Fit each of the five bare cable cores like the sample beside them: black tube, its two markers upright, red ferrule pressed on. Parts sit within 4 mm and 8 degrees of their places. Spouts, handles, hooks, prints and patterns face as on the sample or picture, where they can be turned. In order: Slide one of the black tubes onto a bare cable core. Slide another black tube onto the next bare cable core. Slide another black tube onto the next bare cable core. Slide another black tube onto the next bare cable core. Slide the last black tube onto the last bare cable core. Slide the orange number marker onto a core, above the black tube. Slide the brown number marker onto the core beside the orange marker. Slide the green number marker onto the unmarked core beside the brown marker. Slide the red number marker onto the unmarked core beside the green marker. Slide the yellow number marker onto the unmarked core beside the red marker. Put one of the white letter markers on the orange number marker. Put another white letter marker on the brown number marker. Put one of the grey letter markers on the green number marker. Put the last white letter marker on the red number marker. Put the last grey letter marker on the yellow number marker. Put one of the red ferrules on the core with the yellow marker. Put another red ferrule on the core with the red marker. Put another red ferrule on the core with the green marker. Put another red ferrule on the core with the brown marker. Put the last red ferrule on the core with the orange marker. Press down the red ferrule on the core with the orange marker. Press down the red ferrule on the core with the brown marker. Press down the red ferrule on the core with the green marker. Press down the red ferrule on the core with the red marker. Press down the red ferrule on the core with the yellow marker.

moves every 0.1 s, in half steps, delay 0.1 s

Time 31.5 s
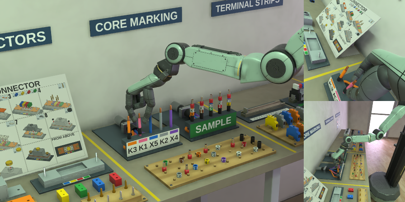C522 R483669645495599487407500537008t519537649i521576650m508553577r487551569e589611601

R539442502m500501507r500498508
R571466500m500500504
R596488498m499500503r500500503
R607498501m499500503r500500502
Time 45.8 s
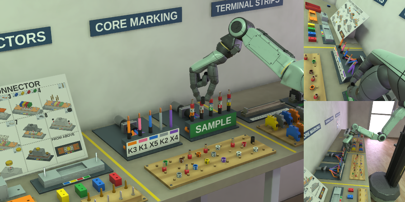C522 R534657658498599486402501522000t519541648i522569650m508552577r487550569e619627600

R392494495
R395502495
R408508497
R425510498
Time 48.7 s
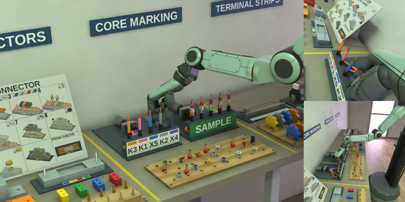C522 R500681656497599487402500522001t519541648i522569650m508553576r487552567e597614607

R500500500t500499500
R500492500t500499500i500501500
R500478500t500497500i499503500
R500458500t500493500i498509500m500500502r500499503
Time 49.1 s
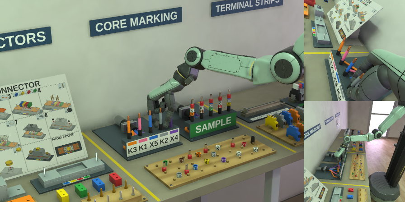C522 R500680656497599487402500522004t519539648i522570650m508553576r487551567e597614607

R502440499t500494500i499507500m500497505r500499506
R502426499t500497500m500499508r500500508
R507424500t500501500m500500505r500499507
R529440501m500500503r500499506
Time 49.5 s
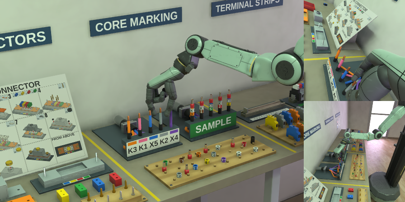C522 R500668656497599487403500522012t519533648i521578650m509551581r487550573e598615606

R557462500m499500503
R582482498
R598496497m500500503r500500501
R604508496m500500503
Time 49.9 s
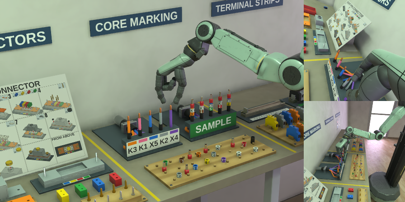C522 R511658656496599487403499522011t519534649i521578650m508552586r487549579e605620604

R605516498
R603524499m500501502
R603528499m500501502
R602530497
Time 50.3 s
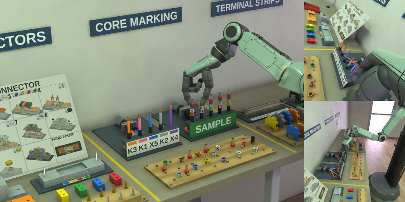C522 R534661656496599487403499522011t519534649i521578650m508552588r487549579e620628597

R602534497
R599538496
R596542498
R593548498
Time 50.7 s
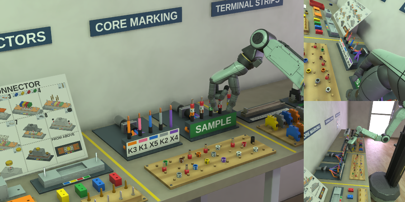C522 R556667655496599487403499522012t519534649i521578650m508552590r487549579e632633589

R589556498
R579564497
R564572497
R537570498
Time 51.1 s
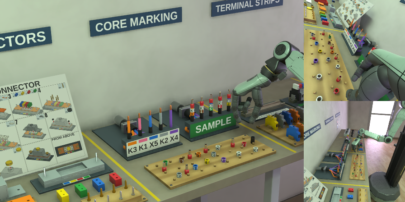C522 R576679655496599487403499522012t519534649i521578650m508552590r487549579e640635581

R514562500
R503544501
R500526500
R500512500
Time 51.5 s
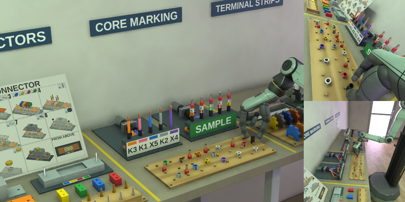C522 R581693654497599486402500522012t519534649i521578650m508552590r487549579e641635579

hold
hold
R500500500t500501500i500497500
R500502500t500504500i500494500
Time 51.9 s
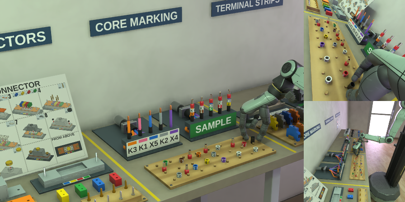C522 R581694654497599486402500522012t519535649i521578650m508552590r487549579e641635579

Rt500504500i500494500
Rt500504500i501493500
Rt500504500i501495500
R500498500t500504500
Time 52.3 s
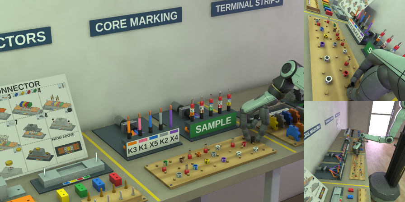C522 R581695654497599487402500522004t519539649i521571651m508552590r487549579e641635579

R500490500t501500500i500497499
R500478500t501503499i501493498m500500499r500500499
R497456499t501507498i502490497m500499496r500500497
R493436500t501511497i502490497r500500496
